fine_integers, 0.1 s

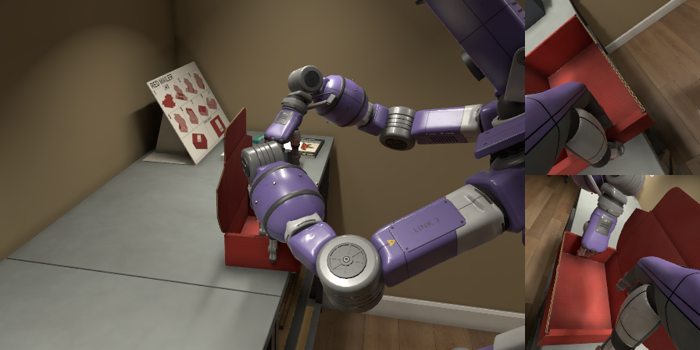R 593 -43 942, 1 1 -100, 20 98 1, 71, tips 15 -12 123, 15 103 124, 6 43 75, -10 40 66. L 522 174 835, -9 33 -94, -24 91 34, 0, tips 16 -36 123, 16 -56 124, 7 -45 63, -10 -43 55. Base. Camera 152 1011 1385, 40 -84 -37, -90 -43 0
59313,-4270,94243,3180,31163,202,7059,1489,-1225,12295,1511,10344,12446,637,4325,7452,-981,4048,6619,52228,17424,83492,3886,-30221,-5290,0,1614,-3614,12329,1630,-5582,12353,679,-4496,6307,-995,-4270,5543,0,0,0

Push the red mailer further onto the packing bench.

60227,-7070,95343,3182,31168,150,7004,1523,-1155,12276,1496,10548,12423,635,4325,7461,-979,4048,6628,55145,14945,83493,3896,-30234,-5328,0,1987,-6120,11215,2019,-3670,11468,675,-4437,6345,-999,-4315,5595,11,3,0
